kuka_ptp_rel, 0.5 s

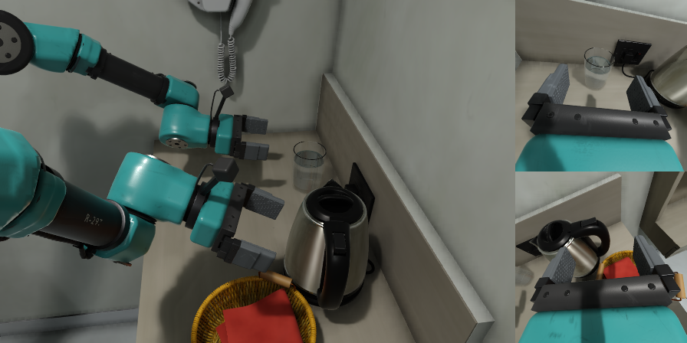R joints -15 35 120 -117 71 -37, 682 -182 221, 73 -59 -33, -64 -77 -2, 94. L joints 5 53 72 115 32 32, 870 145 137, 86 -49 -14, -50 -87 -1, 94. Camera 442 -544 667, 41 68 -61, 86 -51 2

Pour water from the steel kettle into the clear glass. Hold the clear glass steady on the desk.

END
